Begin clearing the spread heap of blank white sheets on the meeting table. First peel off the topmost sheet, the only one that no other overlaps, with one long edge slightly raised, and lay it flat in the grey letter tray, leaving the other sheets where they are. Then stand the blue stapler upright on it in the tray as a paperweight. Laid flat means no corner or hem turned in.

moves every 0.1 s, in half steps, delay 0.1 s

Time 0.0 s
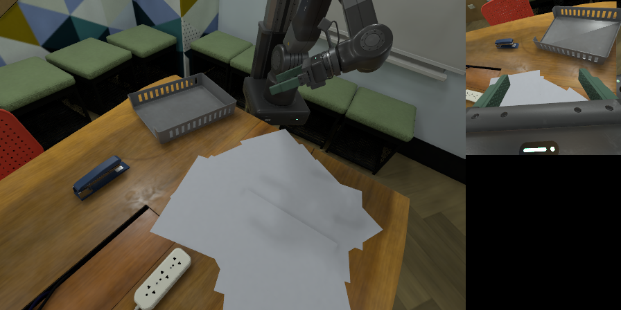C548 R535586393419557513530522593110e572503461

hold
R503506496498500498500
R504514486497498496479
R508530471491498491500
R514548455486498484460
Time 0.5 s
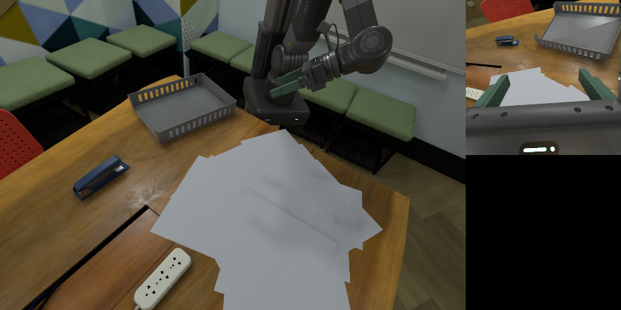C548 R535588390420560511530524592110e573503460

R518562440482496482500
R520570428477494479464
R521574420475494477500
R523574418475494478483
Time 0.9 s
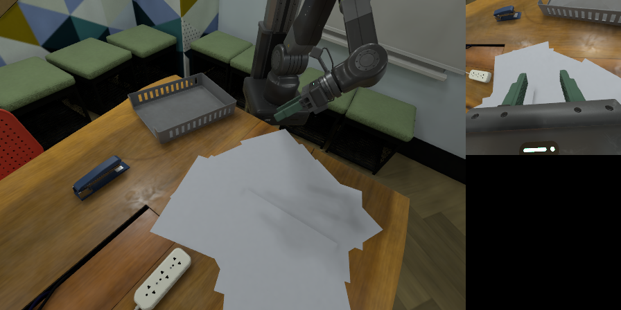C548 R539602376430571499532533589051e574506451

R523574418475494478500
R523574418475494477496
R523574420477496473500
R524576423482496471500
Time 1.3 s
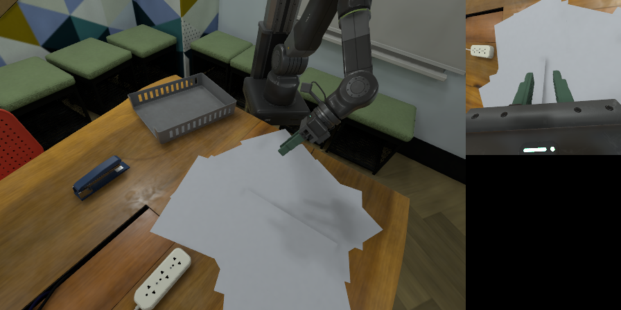C548 R544619358443580483535542584030e575511438

R526578423484496470500
R528578425484496468500
R527572431484496468500
R524560439486498470500
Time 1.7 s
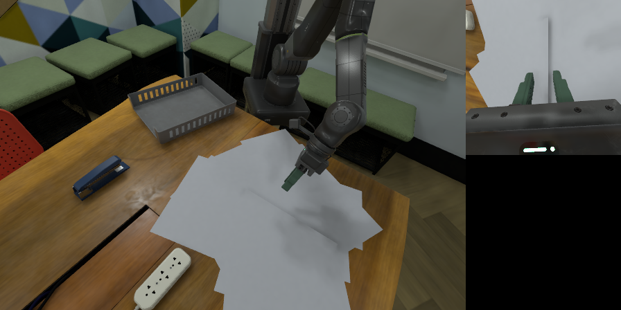C548 R550636341463589472543543579030e575519423

R516544454489500476500
R510528469492498485500
R506514485495498491500
R503504494
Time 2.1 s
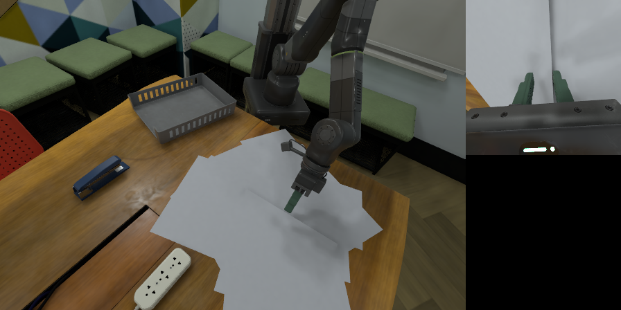C548 R553645332477591466549541577030e574525415

hold
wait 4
R499498504
hold
hold
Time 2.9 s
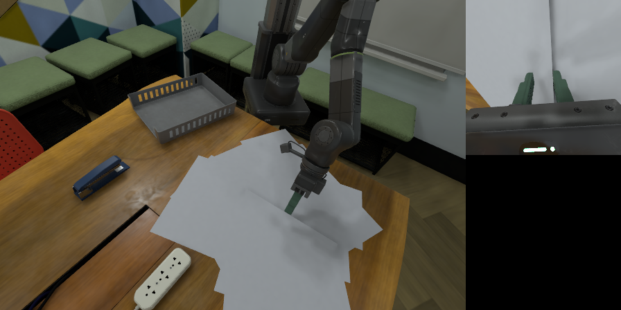C548 R553646332478591465549541577030e574525414

hold
R502500502
R501506504
R501510504
R501510504
R501508504
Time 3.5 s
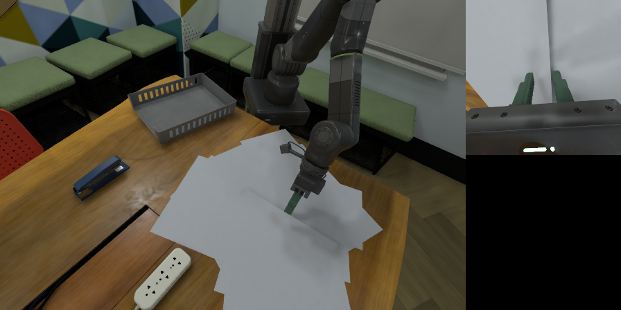C548 R554647332478591465549541577030e574526414

R501508506
R501510504
R502510502
R502510502
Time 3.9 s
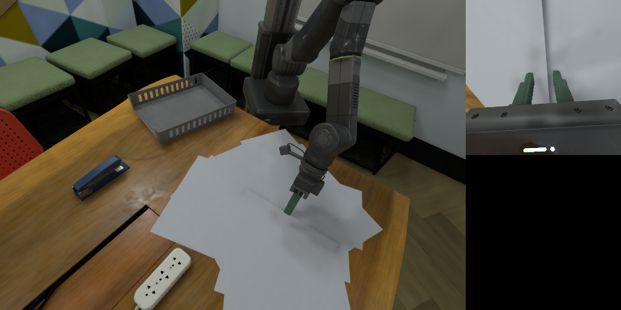C548 R554650333478591465549541577030e574527412

R500510502
R500510502
R500510502
R500510502
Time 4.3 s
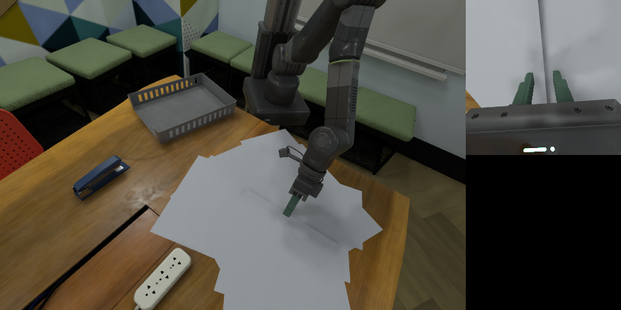C548 R554652333478591465549541577030e574528411

R500508502
R500498502
hold
hold
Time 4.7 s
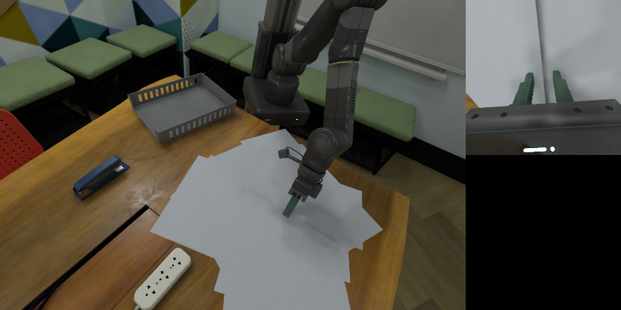C548 R554653333478591465549541577030e574529411

hold
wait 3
R500496500
R497496496
R493498491
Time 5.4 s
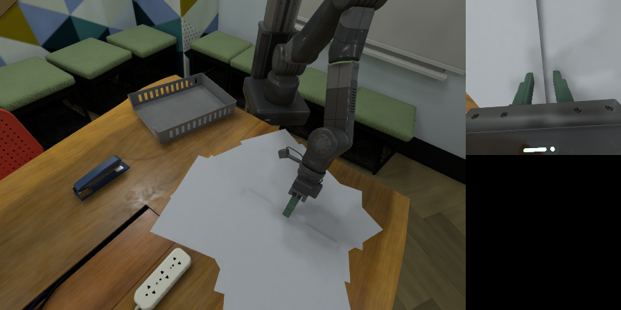C548 R554653332478591465549541577030e574529411

R491498489
R490498487496500503500
R489496489487500508500
R493494493482502512500
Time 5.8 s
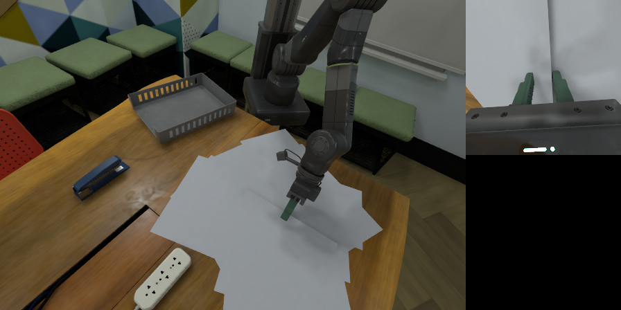C548 R552652329476590463548544576030e573530409

R498492498480500514500
R500494498480498514500
R500496498480500512500
R498496498478500511500
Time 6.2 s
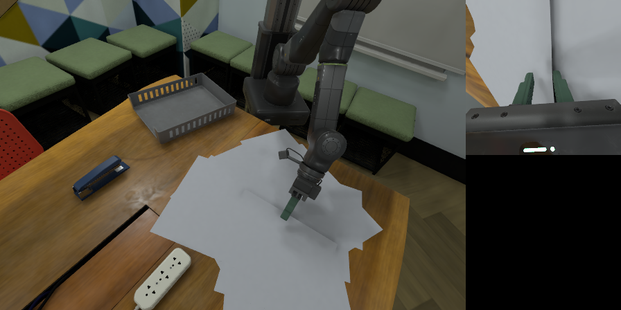C548 R551651329467581451543559568030e570530409

R498496498478498511500
R500494498480498512500
R500494498487500506500
hold
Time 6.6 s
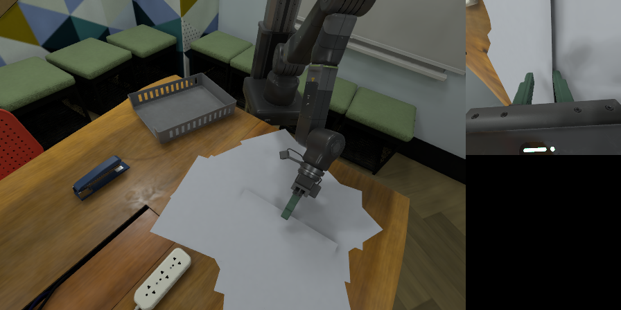C548 R551651328461570440538572559030e566531408

R500498500
R500498500500500500470
hold
hold
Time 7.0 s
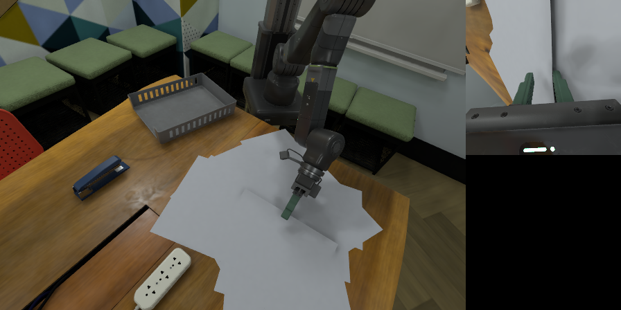C548 R551651328461569440538572558030e566531408

hold
hold
hold
hold
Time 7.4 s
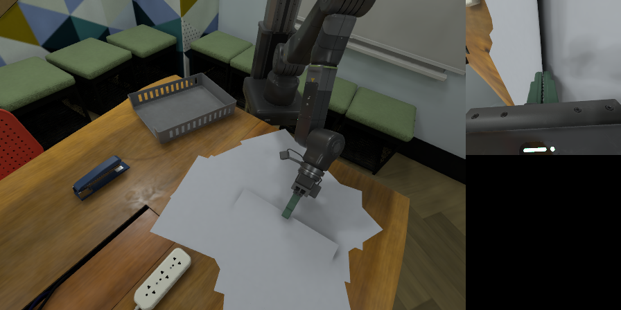C548 R551651328461569440538572558002e566531408

hold
R500488500
R498474498
R495454493502500498500
R491438489504500497500
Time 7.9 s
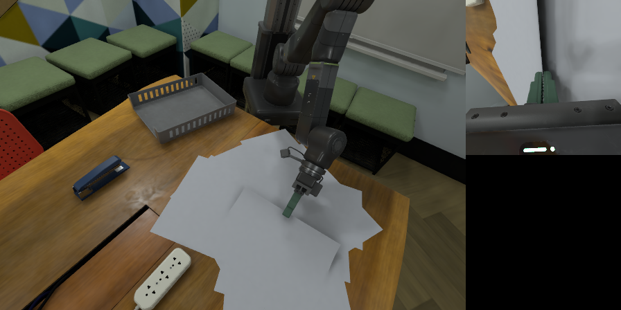C548 R550647327461570440538572558002e566530409

R490420487506500497500
R488410486506500497500
R485406492504502497500
R482408502504506499500
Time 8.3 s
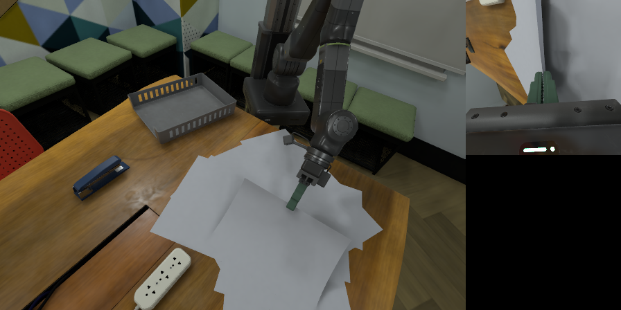C548 R548629324464573443540568562002e569522419

R475414519504512499500
R469418536504518499500
R461420551504524499500
R455424565502530498500
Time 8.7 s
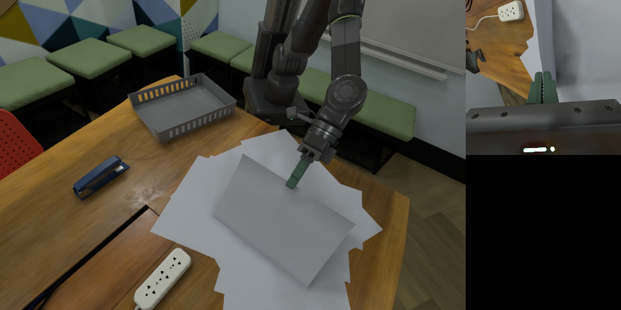C548 R541608330458576450549565558002e570512434

R450432574502534500500
R445442580502536500500
R443454583500538500500
R440462589500540500500
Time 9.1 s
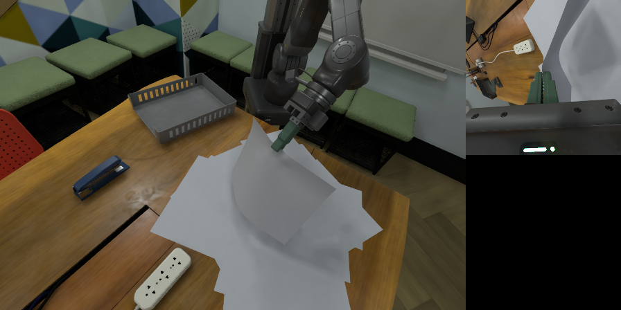C548 R531597345449577461561564546002e568507445

R435468592502540500500
R435470594502542500500
R435470594500542502500
R435472594500542502500
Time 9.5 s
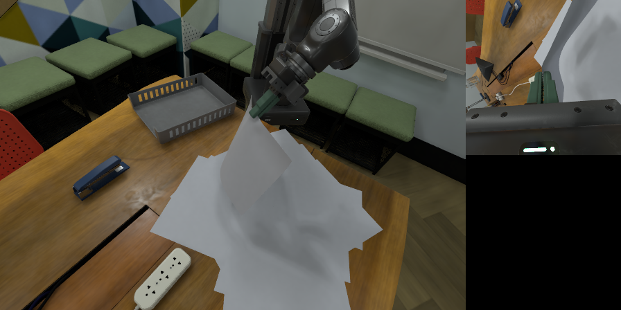C548 R516589367439577480573564524002e565503459

R435476594500542500500
R437480595500544500500
R435484596500544502500
R435488596502542502500
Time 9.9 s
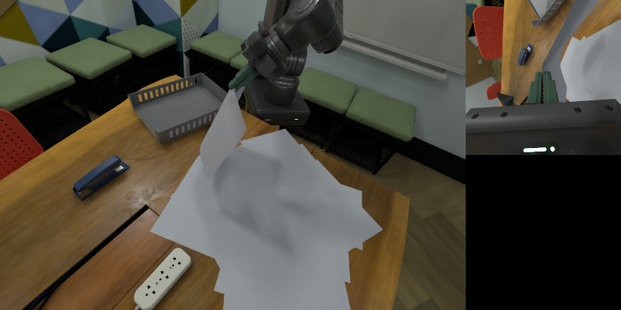C548 R504585384436577497577564503002e564502465

R435494594502542502500
R435498594500544502500
R435498594500544502500
R435498596502542502500
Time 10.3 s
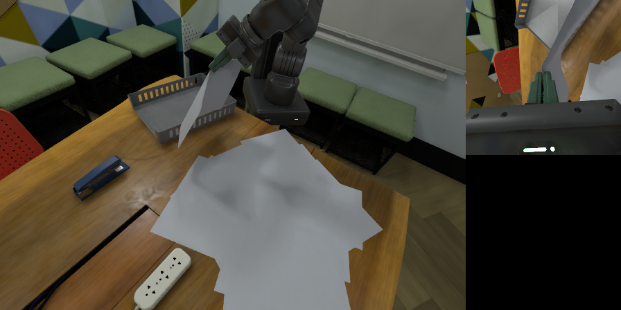C548 R490584405439577517574564479002e562501470

R435500594502542502500
R435500594500542502500
R435500594500542500500
R437500593502542500500
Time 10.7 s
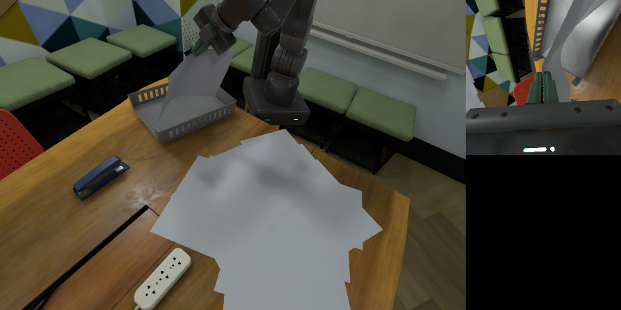C548 R474584428448577537563563455002e558502470

R445500581502538502500
R452500570502530502500
R465500552502522502500
R480500532502514502500
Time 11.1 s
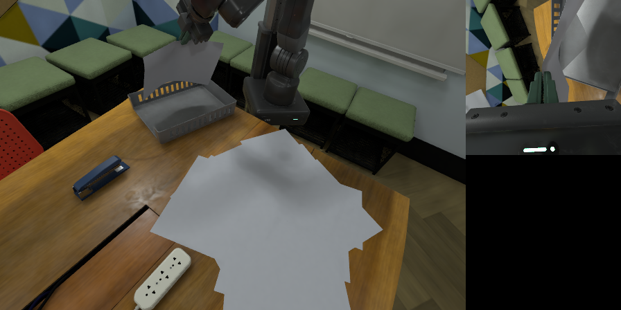C548 R464584442457577547552564443002e554502468

R492500513500508502500
R497498506
hold
R502498500
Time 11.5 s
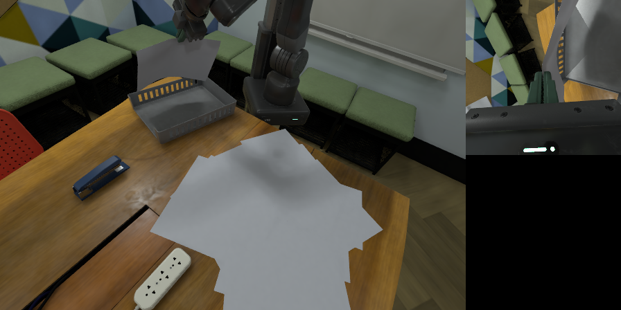C548 R462584445459577549549564440002e552503468

hold
hold
R502500498
R504500499
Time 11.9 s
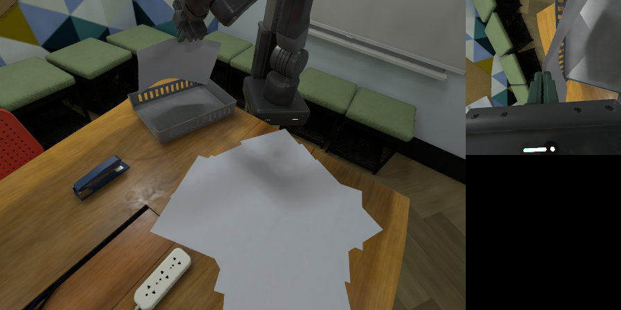C548 R462584444459577549549564441002e552503467

hold
hold
hold
hold
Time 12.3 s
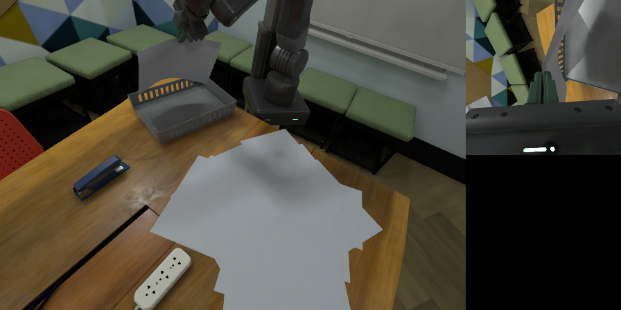C548 R463584444459577549549564441002e552503467

hold
R502512500
R502530500
R502552500
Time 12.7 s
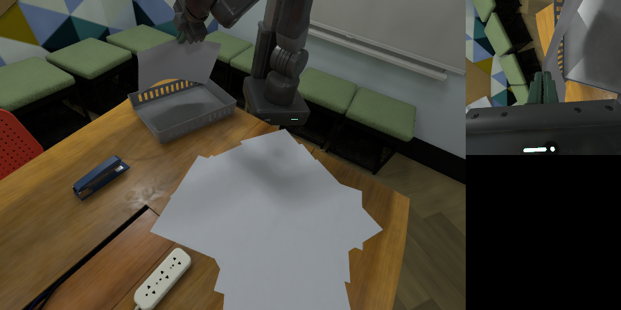C548 R463586444459577549549564440002e552503467

R504570499
R509578491
R514578484
R521576477498500498500
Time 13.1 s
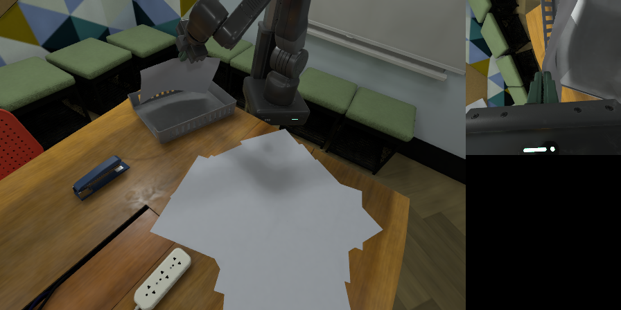C548 R464601443459577550548564441002e547504462

R526572471496500497500
R530570468494500497500
R531568466493500495500
R531566466491500493500
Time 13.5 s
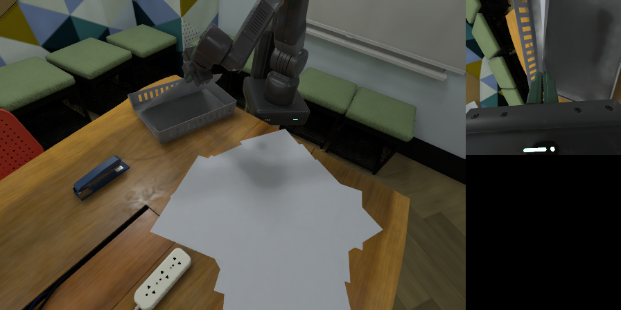C548 R470620435461579547550561439002e541509450

R528562467491500493500
R526560473491500493500
R521558477491500493500
R516550482491500493500
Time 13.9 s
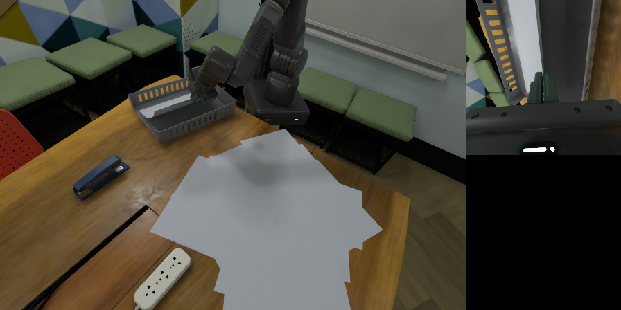C548 R475632430465583543553555436002e539512444

R512542487493500495500
R509530493494500497500
R507518495496500497511
R504506499
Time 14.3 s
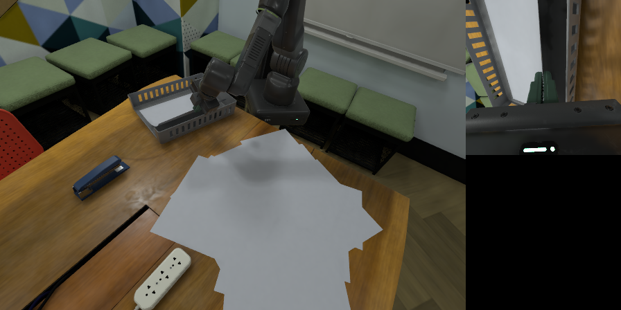C548 R477640427468586539555550433002e536515439

R502502500
hold
hold
hold
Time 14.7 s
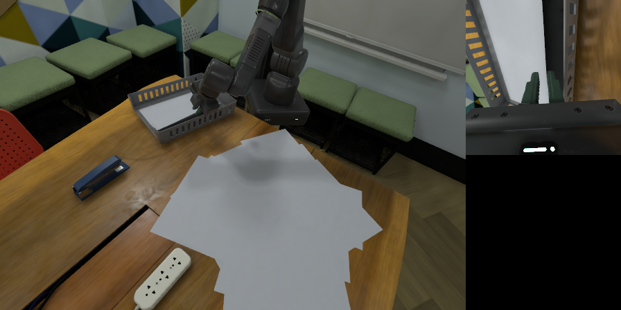C548 R477641427469587539555550433013e535515438

hold
hold
R502488500
R504474497
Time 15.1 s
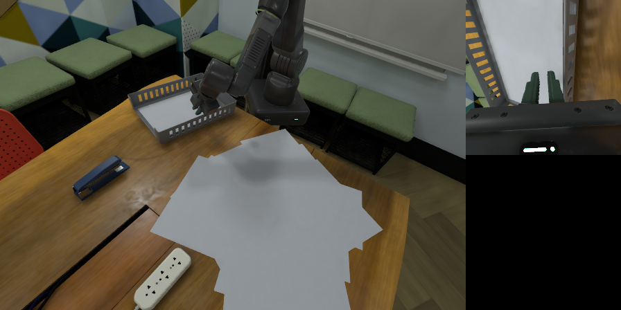C548 R477641427469587539555550433013e535515438

R503458490500498502500
R498448484497496504506
R484448472493492505500
R465454457489488507517
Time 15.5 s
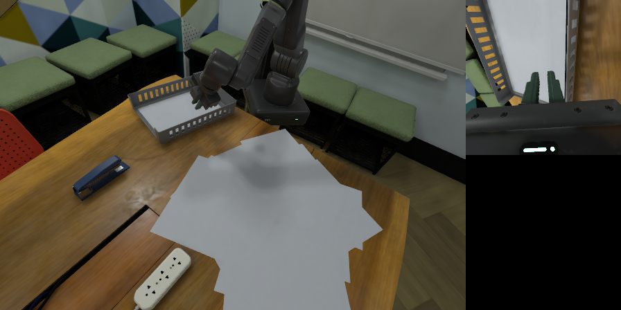C548 R476630422465587535556549433013e540511444

R445468442485482508500
R433482429481478510518
R428490422479478509500
R428494420475480507511
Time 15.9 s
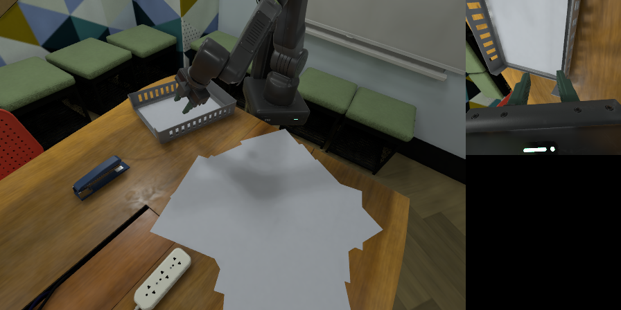C548 R462625408456588518563544436041e537512443

R428496418471482502500
R430498416470484500512
R430502416468486498500
R432504416466488498506
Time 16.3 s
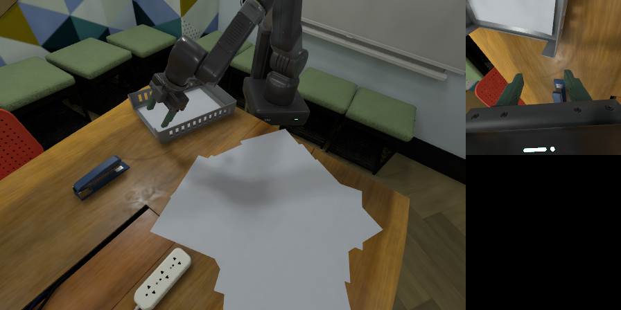C548 R448625391455589496570532436064e531516440

R432504418466490496500
R432506418466490496500
R432512418468490496500
R434518423473490494500
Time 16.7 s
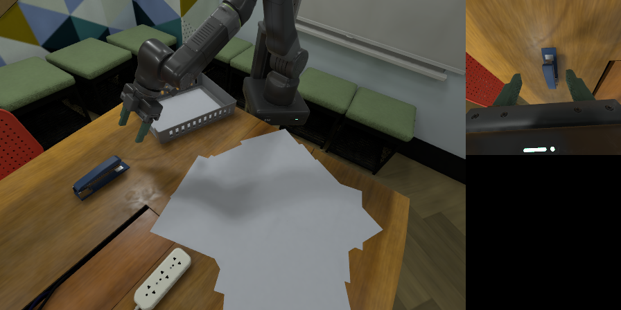C548 R433627373459587471575514436070e521523434

R444522432478490495500
R455524444482492496500
R471518460488494498500
R483512478492494499500
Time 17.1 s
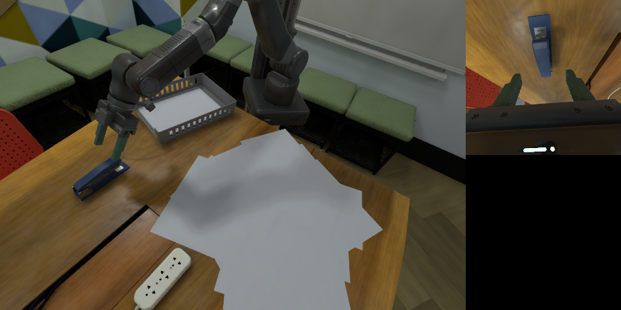C548 R420632358465582455580501440070e508536427

R493504491
hold
hold
hold
hold
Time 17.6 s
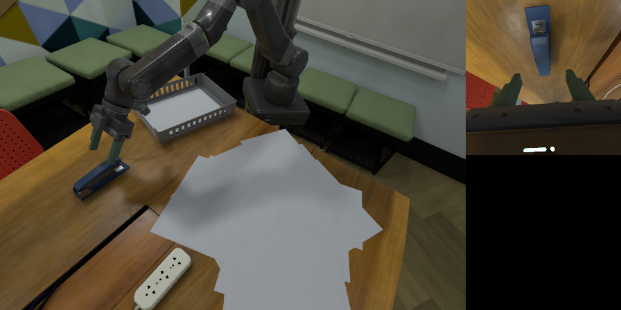C548 R419633357466582453581500441070e507538427

hold
R500498502
R499498504
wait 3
R502506498
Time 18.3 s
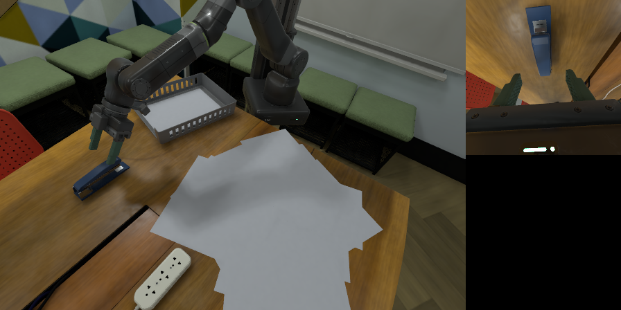C548 R419633357466582453581500441070e507538427

R501518496500500500496
R497532492
R494542487500500500492
R490544483
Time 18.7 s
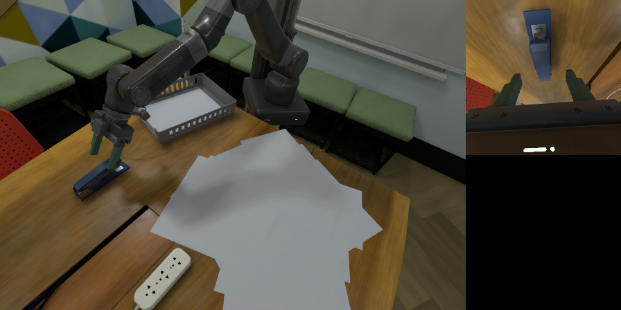C548 R418639355466582454581500441070e506540425

R488540482500500500490
R488536484
R488534484
R491524489
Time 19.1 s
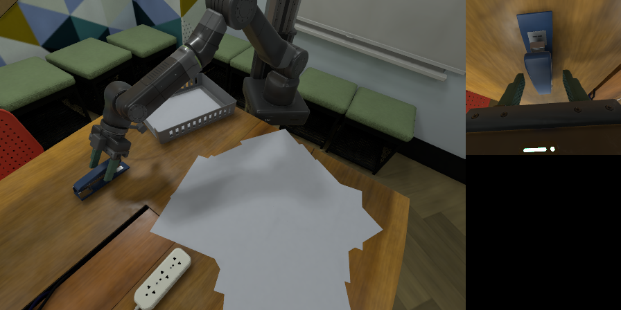C548 R415649351467582454581500441060e501550420

R495514493
R498504498
hold
hold
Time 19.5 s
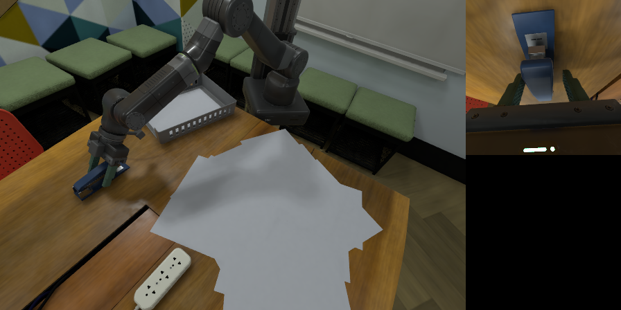C548 R414651350466582454581500441060e500552419

R502498502498500500460
R502498502500500500460
R502498502500500500460
R502498500500500500460
R502498502500500500468
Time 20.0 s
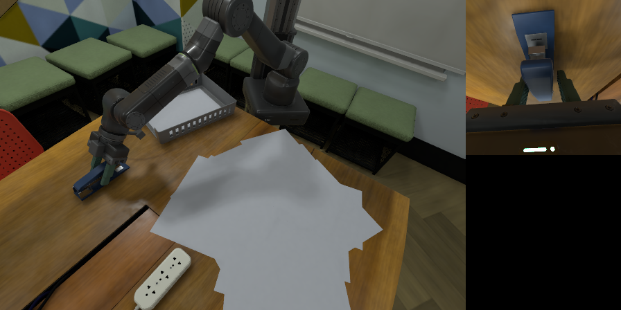C548 R414651350467582454581500441032e500552419

hold
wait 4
R502488502
R503474504
R503452508
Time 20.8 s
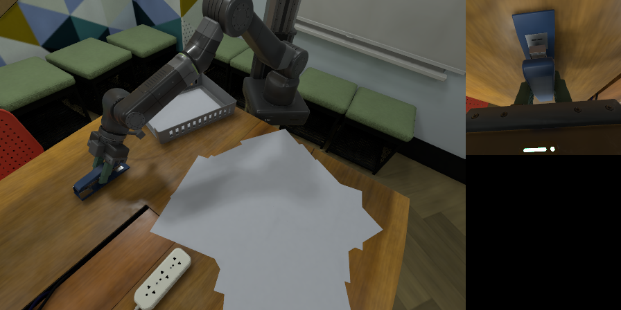C548 R414651350467582454581500441027e500552419

R506438513
R513426526
R519424539
R527432558
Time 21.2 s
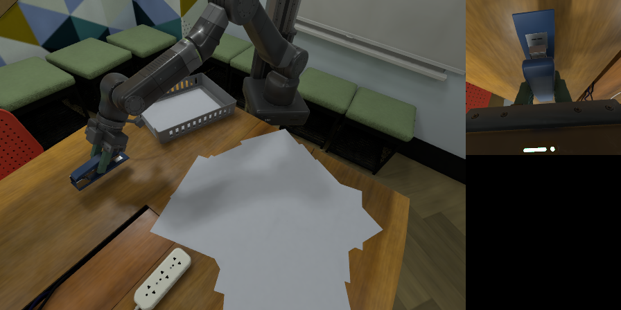C548 R416639352467582454581500441027e504544423

R535448573
R541462584
R545476591
R546486595
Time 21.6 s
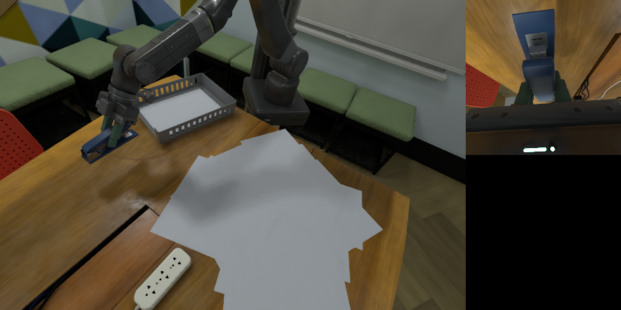C548 R423627367466582453581500441027e511529434

R548492597
R547496599
R547498599
R548498597
